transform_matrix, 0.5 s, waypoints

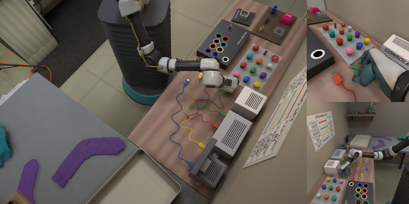R 551 -324 11, -2 43 -90, 100 4 0, 11, tips 18 28 106, 18 65 108, 6 44 74, -10 40 66, -22 39 59. Base. Camera 369 -938 1012, -17 39 -91, 97 22 -9
matrix: -0.031 0.999 -0.018 0.551 0.904 0.036 0.427 -0.324 0.427 -0.003 -0.904 0.011; gripper: 0.011; thumb: 0.018 0.028 0.106; index: 0.018 0.065 0.108; middle: 0.006 0.044 0.074; ring: -0.010 0.040 0.066; little: -0.022 0.039 0.059
base: 0.000 0.000 0.000

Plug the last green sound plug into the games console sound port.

matrix: -0.040 0.999 -0.021 0.550 0.903 0.045 0.426 -0.320 0.427 -0.002 -0.904 -0.006; thumb: 0.017 0.028 0.106; middle: 0.007 0.044 0.074; little: -0.021 0.039 0.059
